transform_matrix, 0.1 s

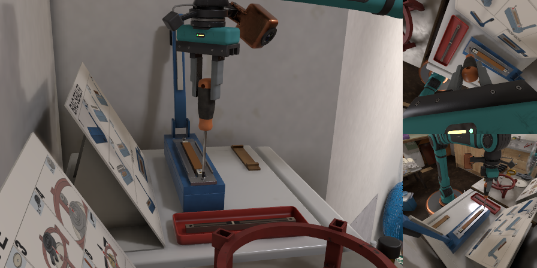R 684 -195 251, 0 0 -100, 60 -80 0, 31. Camera 975 570 429, -33 -89 -31, -94 34 2
matrix: 0.801 0.598 0.002 0.684 0.598 -0.801 -0.003 -0.195 0.000 0.003 -1.000 0.251; gripper: 0.031

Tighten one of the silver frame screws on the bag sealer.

matrix: 1.000 0.004 -0.001 0.684 0.004 -1.000 -0.002 -0.194 -0.001 0.002 -1.000 0.249; gripper: 0.022
